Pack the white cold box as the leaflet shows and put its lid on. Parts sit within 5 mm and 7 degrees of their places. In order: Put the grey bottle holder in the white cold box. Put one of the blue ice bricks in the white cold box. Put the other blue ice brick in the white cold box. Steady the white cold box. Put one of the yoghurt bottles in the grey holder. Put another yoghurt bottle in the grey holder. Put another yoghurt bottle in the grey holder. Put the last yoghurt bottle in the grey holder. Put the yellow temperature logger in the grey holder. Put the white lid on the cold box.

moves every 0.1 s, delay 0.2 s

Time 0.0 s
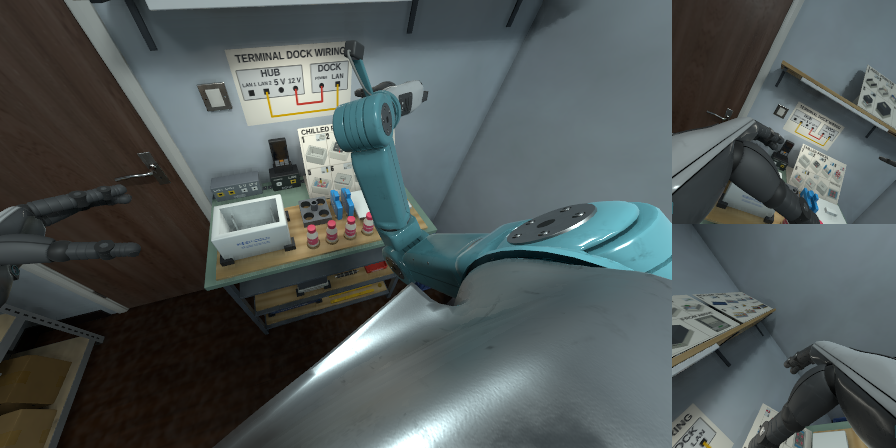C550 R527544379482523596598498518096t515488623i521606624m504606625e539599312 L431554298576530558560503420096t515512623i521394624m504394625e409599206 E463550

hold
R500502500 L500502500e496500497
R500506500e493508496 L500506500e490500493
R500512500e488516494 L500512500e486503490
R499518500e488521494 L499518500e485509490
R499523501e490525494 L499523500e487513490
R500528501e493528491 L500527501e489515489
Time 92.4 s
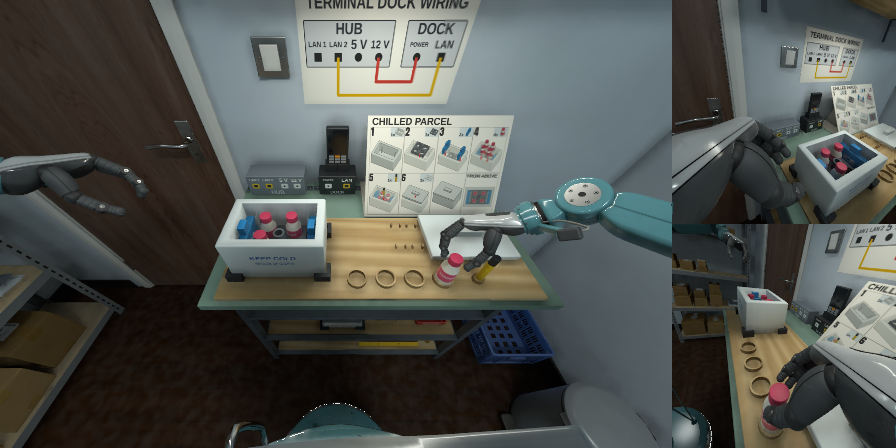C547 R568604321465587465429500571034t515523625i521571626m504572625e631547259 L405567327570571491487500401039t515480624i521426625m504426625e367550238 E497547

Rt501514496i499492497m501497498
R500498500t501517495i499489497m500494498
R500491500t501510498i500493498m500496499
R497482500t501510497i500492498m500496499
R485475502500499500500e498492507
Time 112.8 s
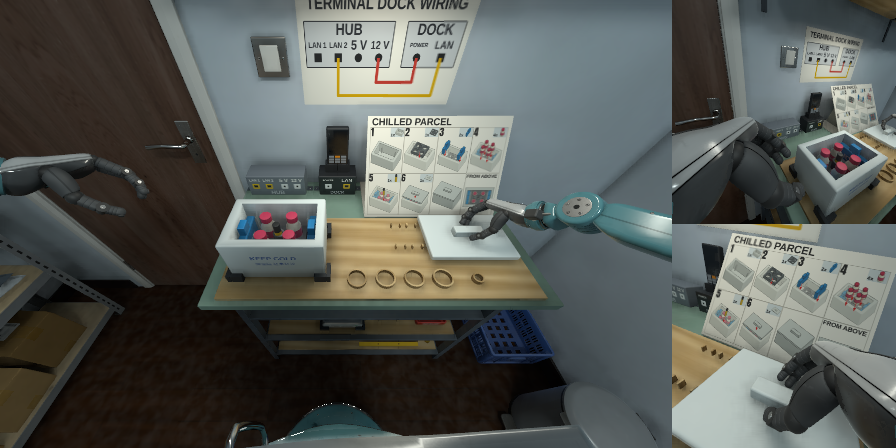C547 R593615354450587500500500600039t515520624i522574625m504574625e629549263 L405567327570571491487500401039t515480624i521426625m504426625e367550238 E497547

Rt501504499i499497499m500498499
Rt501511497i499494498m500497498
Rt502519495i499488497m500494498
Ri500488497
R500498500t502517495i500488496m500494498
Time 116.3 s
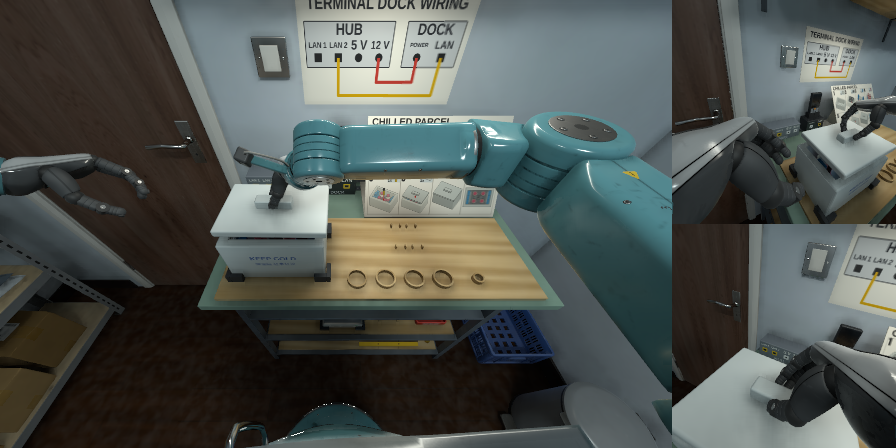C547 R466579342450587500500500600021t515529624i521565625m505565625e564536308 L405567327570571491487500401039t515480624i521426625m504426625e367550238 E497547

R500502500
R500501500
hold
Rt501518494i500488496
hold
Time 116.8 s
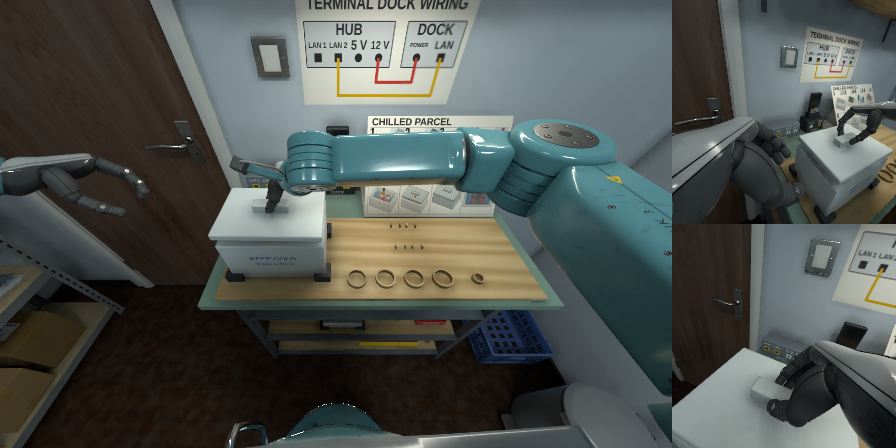C547 R465581342450587500500500600021t515529624i521565625m505565625e562538308 L405567327570571491487500401039t515480624i521426625m504426625e367550238 E497547

hold
R500504500499500499500
R501509500499499498500
R501511500
R500509500
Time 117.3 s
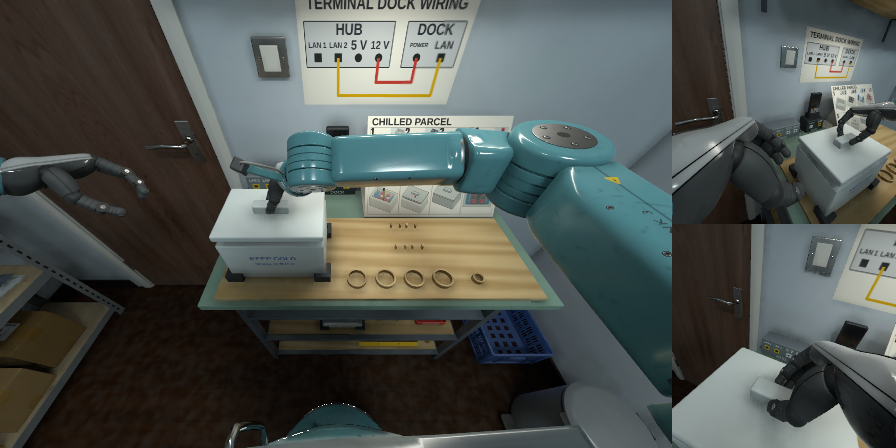C547 R465582342451587499499501600021t515529624i522565625m505566625e562538308 L405567327570571491487500401039t515480624i521426625m504426625e367550238 E497547

R500506500
R500503500e500498500
hold
hold
R500501500t501514496i499492498m500495498
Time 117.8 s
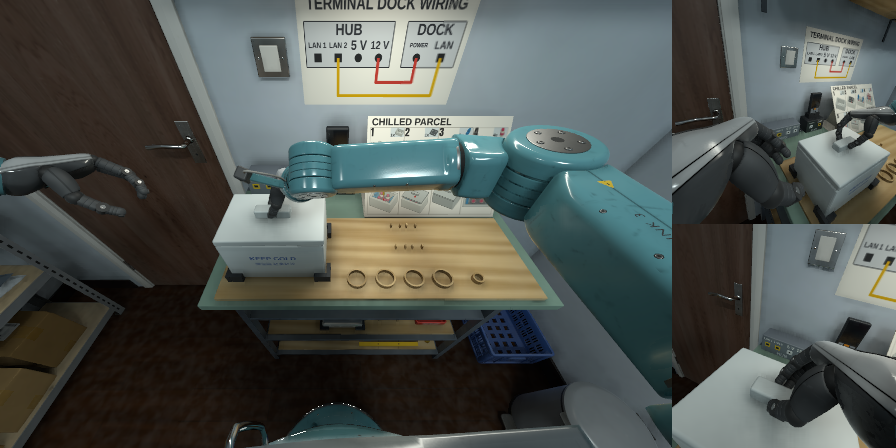C547 R465585342451587499499501600021t515529624i522565625m505565625e562539308 L405567327570571491487500401039t515480624i521426625m504426625e367550238 E497547

R500500500t500505499i500497499m500498499
R500499500t500499500i500501500m500501500
R500496500t500499500i500501500m500501500
R500488500t500498500i500502500m500502500
R501478499t500498500i500502500m500502500
R508469496500499502500t500494500i500506500m500505500
R518464492500498503500t500491500i500509500m500509500e523483498
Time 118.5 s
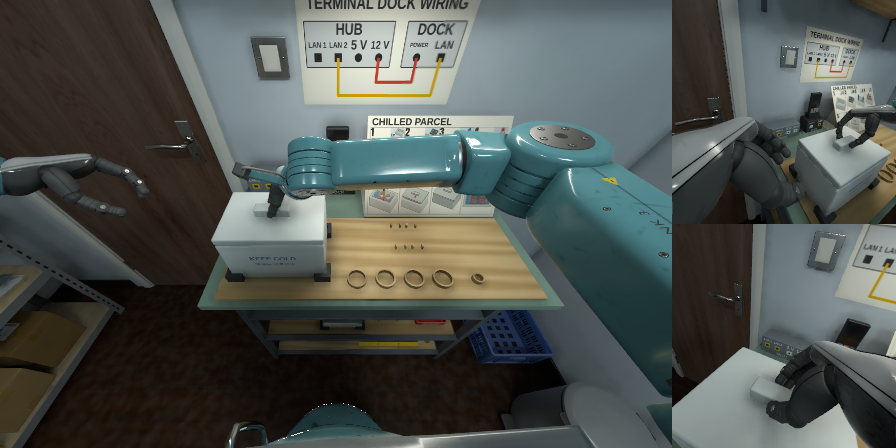C547 R465583342451587499499501600025t515527624i522567625m505567625e562538308 L405567327570571491487500401039t515480624i521426625m504426625e367550238 E497547

R531471487499497505500t500492500e539488495
R541479482499496507500i499504500e554494490
R547484479500495508500
R548488478500495508500
R545490479499495507500
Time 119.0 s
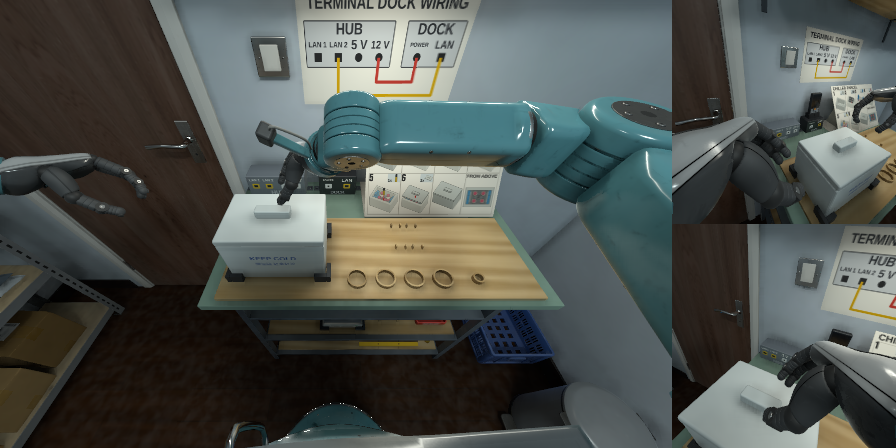C547 R477567336445583496495501600043t515518624i522576625m505577625e578531306 L405567327570571491487500401039t515480624i521426625m504426625e367550238 E497547

R541491481499496507500
R532492485499497505500
R523494490499497504500e527499480
R512497495
R505500498t500499500
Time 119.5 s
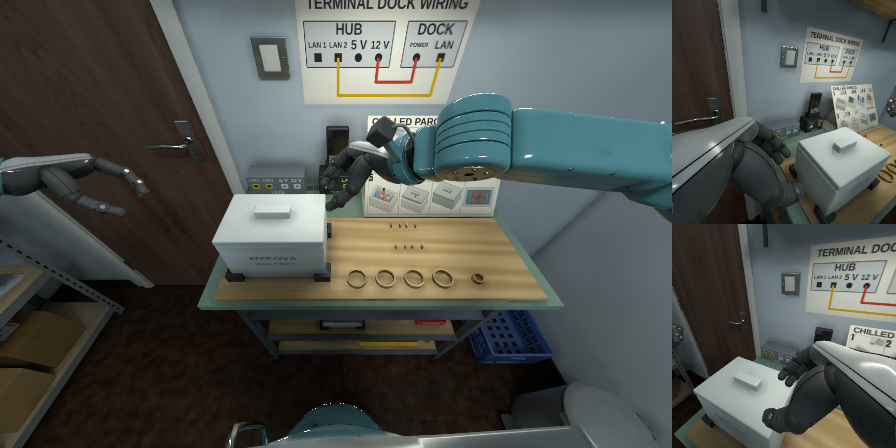C547 R499561326435576492488499599044t515517624i521576625m505577625e605535294 L405567327570571491487500401039t515480624i521426625m504426625e367550238 E497547

hold
hold
hold
hold
hold
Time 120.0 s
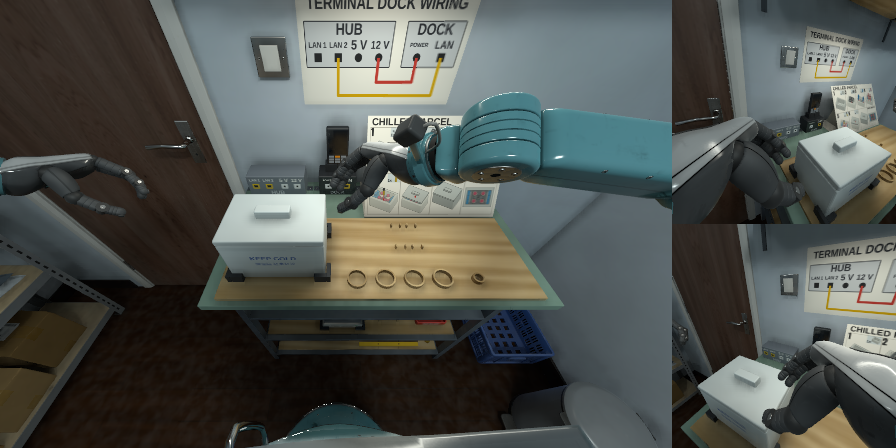C547 R502561324434574491486500599045t515517624i521576625m505577625e609534290 L405567327570571491487500401039t515480624i521426625m504426625e367550238 E497547

hold
hold
hold
hold
hold
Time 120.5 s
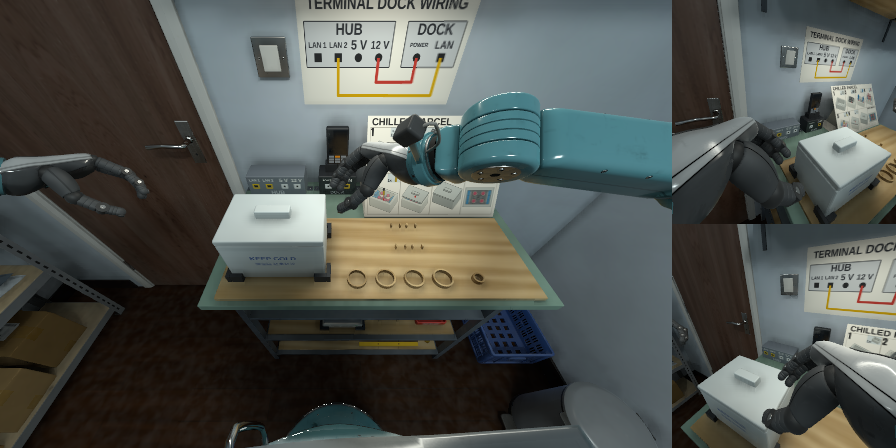C547 R502561324434575491486500599045t515517624i521576625m505577625e609534290 L405567327570571491487500401039t515480624i521426625m504426625e367550238 E497547

done
